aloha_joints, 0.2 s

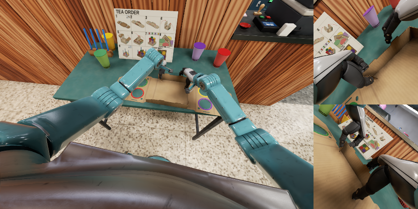R joints 45 15 -41 78 24 -42 11, 644 -63 33, 30 15 -94, 84 43 34, 83, tips 15 -2 125, 21 96 125, 4 96 125. L joints 55 2 -35 63 11 -68 27, 659 82 38, 0 0 -100, -100 9 0, 15, tips 15 -27 124, 21 -57 125, 4 -56 125. Torso joints 274. Base. Camera 146 13 533, 50 10 -86, 20 -98 0
[0.965, 0.040, -0.614, 1.098, 0.185, -1.184, 0.470, 0.15, 0.015, -0.027, 0.124, 0.021, -0.057, 0.125, 0.004, -0.056, 0.125, 0.788, 0.255, -0.715, 1.353, 0.415, -0.733, 0.194, 0.87, 0.015, -0.002, 0.125, 0.021, 0.096, 0.125, 0.004, 0.096, 0.125, 0.274, 0.000, 0.000, 0.000]

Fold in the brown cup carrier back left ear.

[0.967, 0.040, -0.614, 1.095, 0.186, -1.184, 0.470, 0.02, 0.016, -0.036, 0.122, 0.020, -0.050, 0.123, 0.004, -0.054, 0.124, 0.776, 0.253, -0.715, 1.343, 0.406, -0.707, 0.193, 0.87, 0.017, -0.002, 0.124, 0.021, 0.095, 0.125, 0.004, 0.096, 0.125, 0.274, 0.000, 0.000, 0.000]
